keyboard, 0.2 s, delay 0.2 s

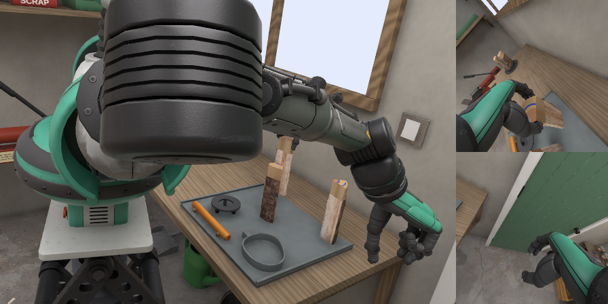R 297 346 481, 1 100 -2, 98 -1 19, 42, tips 15 18 125, 24 75 126, 7 75 125, -10 40 66, -21 39 60. L 237 399 1104, 0 100 0, 36 0 -93, 51, tips 14 -13 124, 24 -78 125, 6 -79 125, -10 -42 56, -22 -42 51. Base. Camera 643, 4 38 92, 99 -11 0

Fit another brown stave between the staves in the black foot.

R> x1 L> a16 w8 e17 x15
